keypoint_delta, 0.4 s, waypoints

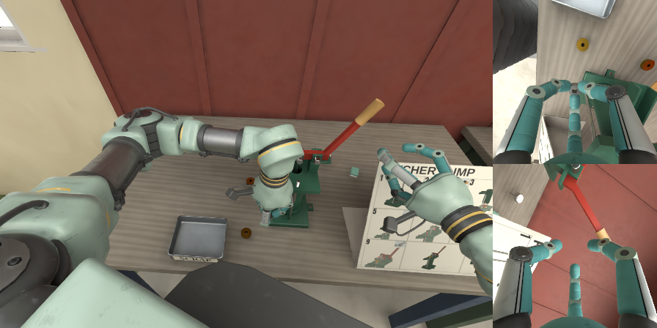R 300 359 337, -23 12 97, -3 -99 11, 46, tips 0 -31 147, 27 16 147, -27 16 147. L 56 543 313, 0 100 0, -66 0 75, 14, tips 0 14 146, 13 -8 146, -14 -8 146. Base. Head 26 48. Camera 674, 0 75 67, 100 0 0

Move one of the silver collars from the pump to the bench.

R499499500500501500500501500t500500500i499499500m500500500 L501591476510500489491500510t500492496i490506494m510505494 B500500500
